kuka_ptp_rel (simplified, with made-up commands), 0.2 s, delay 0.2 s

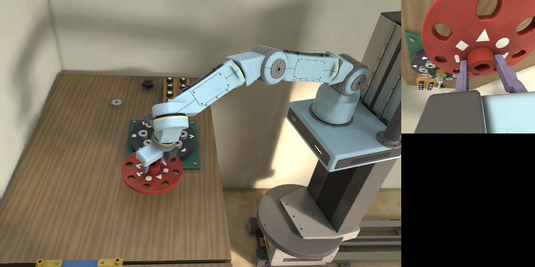R joints -11 67 15 41 -55 87 -118, 764 150 130, 11 -22 -97, 88 47 0, 44. Torso joints 580. Camera 926 880 880, -28 -71 -65, -95 30 7

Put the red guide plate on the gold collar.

PTP_REL {A1 2.28, A2 -1.51, A3 -1.20, A4 2.78, A5 1.88, A6 3.71, A7 17.94}
GRIP(33.8)
